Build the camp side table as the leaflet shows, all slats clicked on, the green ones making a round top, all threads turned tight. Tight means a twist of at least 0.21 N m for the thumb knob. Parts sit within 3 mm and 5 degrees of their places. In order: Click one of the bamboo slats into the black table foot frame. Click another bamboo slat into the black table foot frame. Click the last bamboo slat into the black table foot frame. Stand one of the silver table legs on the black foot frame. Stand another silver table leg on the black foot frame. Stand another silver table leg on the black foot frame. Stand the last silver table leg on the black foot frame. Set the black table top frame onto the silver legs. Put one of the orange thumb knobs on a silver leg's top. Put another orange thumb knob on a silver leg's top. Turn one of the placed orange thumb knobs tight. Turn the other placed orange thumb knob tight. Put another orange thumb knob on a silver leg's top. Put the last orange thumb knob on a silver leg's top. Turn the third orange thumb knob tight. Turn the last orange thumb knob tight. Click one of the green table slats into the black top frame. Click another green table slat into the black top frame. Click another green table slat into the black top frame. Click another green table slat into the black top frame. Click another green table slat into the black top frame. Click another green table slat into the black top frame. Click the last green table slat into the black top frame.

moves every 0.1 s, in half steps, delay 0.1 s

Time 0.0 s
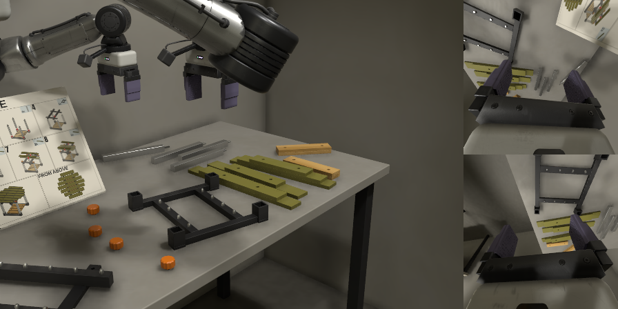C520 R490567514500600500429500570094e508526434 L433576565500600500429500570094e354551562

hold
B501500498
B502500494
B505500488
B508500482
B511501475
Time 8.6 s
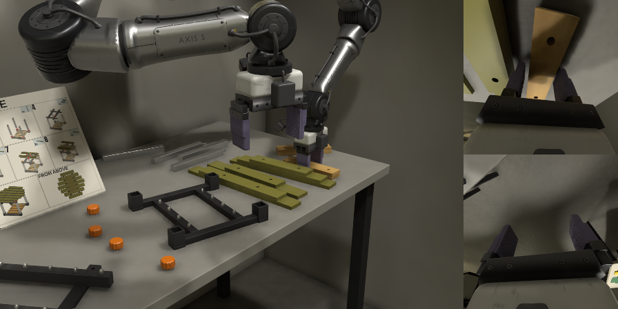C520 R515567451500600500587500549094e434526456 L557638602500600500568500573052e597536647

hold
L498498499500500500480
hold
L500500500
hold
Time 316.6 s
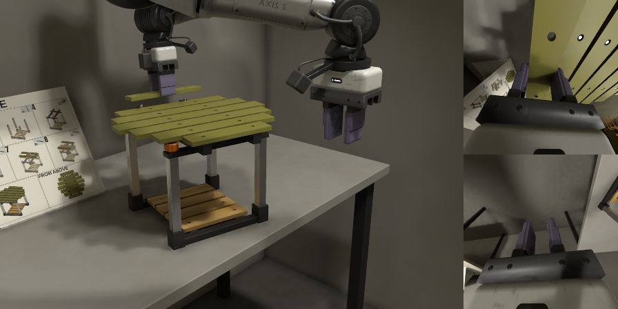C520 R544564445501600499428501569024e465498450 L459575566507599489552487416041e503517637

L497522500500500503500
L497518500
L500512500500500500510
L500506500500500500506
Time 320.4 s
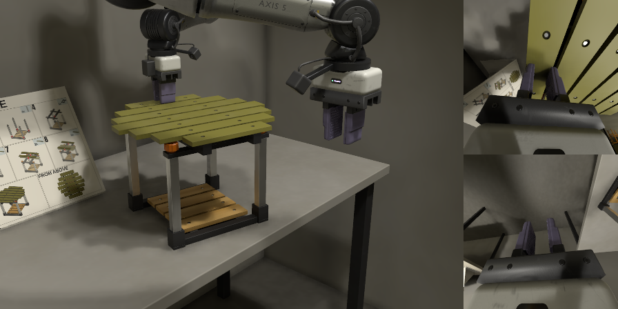C520 R544564445500600500428501569024e465498450 L460579565500600500553500415024e502519634

R502498501500500500540 L479438529500536500540
R499500502500500500540 L460444553500556500540
R499500502500500500540 L444460568500570500540
R500500500500500500540 L432476576500576500540
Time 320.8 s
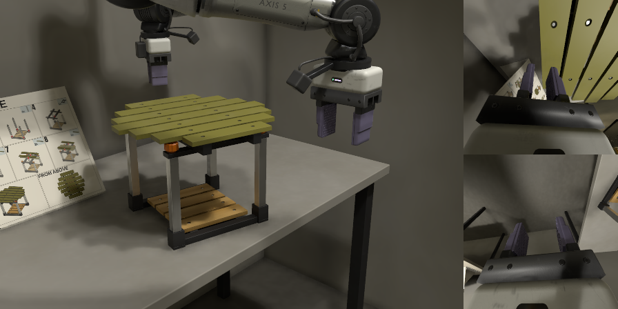C520 R544564445501600499428501569055e465498450 L454568573500600500526500403028e504517637

R500500500500500500534 L427482572500576500540
L430488562502572501540
L436490551502566501540
L457494532500546500534
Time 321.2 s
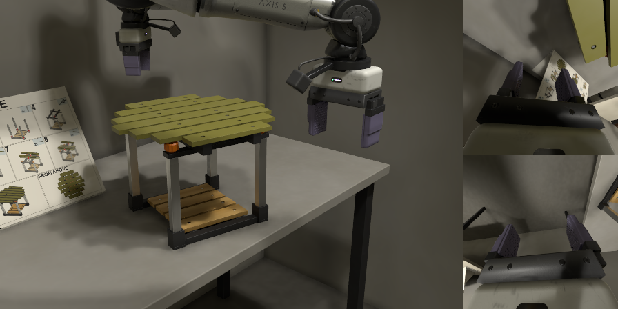C520 R544564445501600500428501569089e465498450 L440565587500600500474500404064e505517637

L476496517499526502500
hold
L496500502502504501500
hold
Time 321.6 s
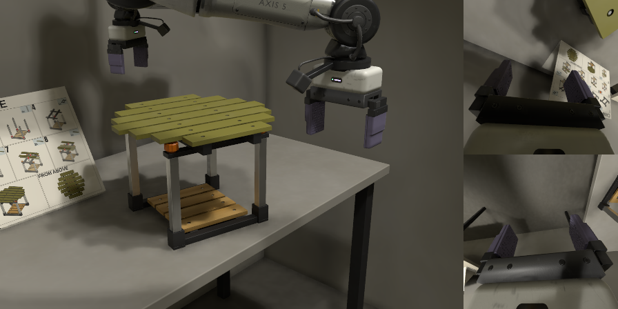C520 R544564445501600499428501569094e465498450 L435564590499600499457499410094e503518636

hold
hold
hold
hold
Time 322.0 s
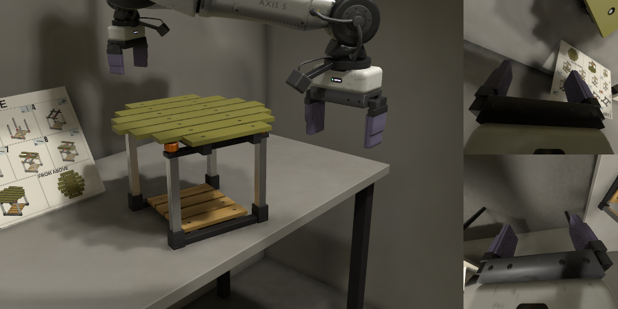C520 R544564445501600499428501569094e465498450 L435564590499600500457500410094e503518635

hold
hold
hold
hold
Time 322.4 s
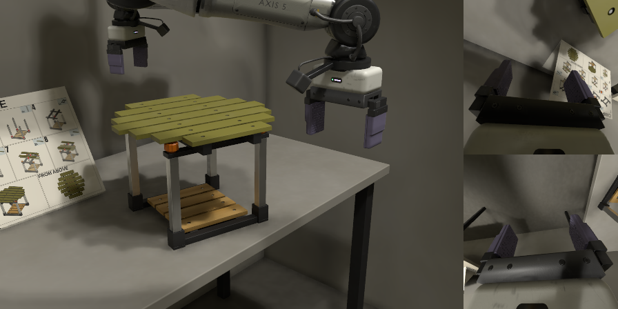C520 R544564445501600499428501569094e465498450 L435564590499600500457500410094e503518635

done
